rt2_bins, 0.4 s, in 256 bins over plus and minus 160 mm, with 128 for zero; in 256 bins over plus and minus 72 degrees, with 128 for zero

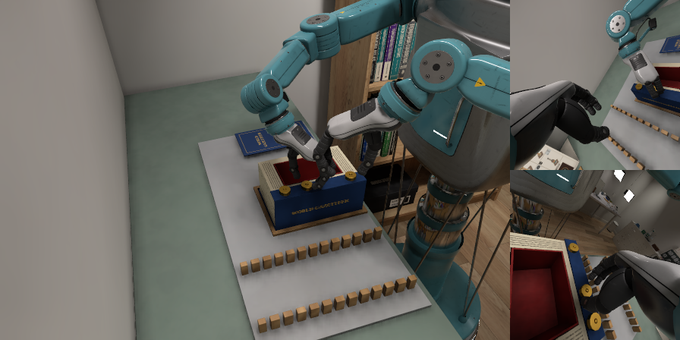R 480 52 143, 0 0 -100, -64 77 0, 35, tips 15 22 124, 24 72 125, 7 72 125. L 483 228 311, 0 0 -100, -90 43 0, 35, tips 16 -22 124, 24 -72 126, 7 -72 125. Base. Camera 756 698 748, -18 -75 -64, -96 28 -5

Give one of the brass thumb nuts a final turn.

0 127 129 122 128 128 128 161 128 128 128 128 128 128 128 128 128 128 128 128 128 128 128 161 128 128 128 128 128 128 128 128 128 128 128 128
